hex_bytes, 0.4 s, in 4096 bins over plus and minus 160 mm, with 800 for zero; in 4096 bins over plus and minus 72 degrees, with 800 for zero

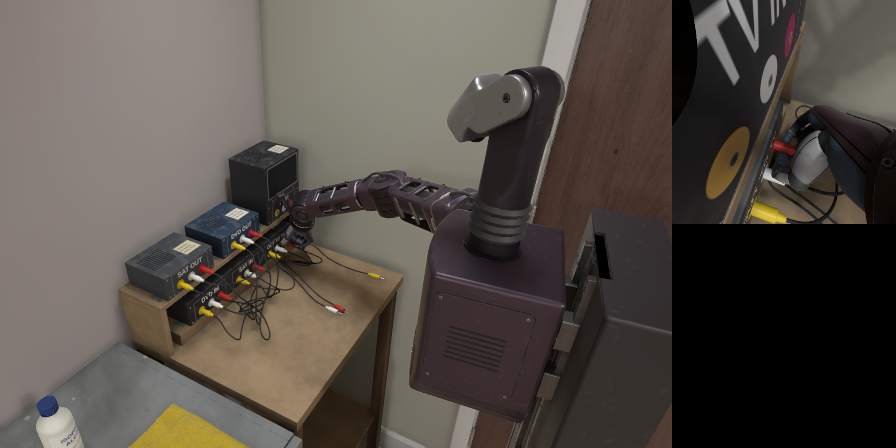R -121 769 1153, -60 80 -3, 51 41 76, 6, tips 12 27 90, 15 52 92, 5 38 53, -9 36 47, -18 35 43. Base. Camera 1619, 1 51 86, 100 -3 0

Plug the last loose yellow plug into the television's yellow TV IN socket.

7A980B7058337C679CDB280C7FD7FC80580C8028007F88538017E983C7F87F683C800800800
